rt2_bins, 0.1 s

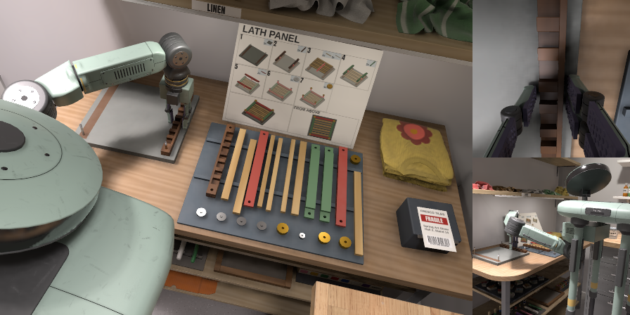R 713 31 842, 0 0 -100, 10 -100 0, 34. Base. Camera -45 -306 1682, 62 12 -77, 28 -96 8

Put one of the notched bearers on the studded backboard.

0 128 123 130 128 128 128 184 128 128 128
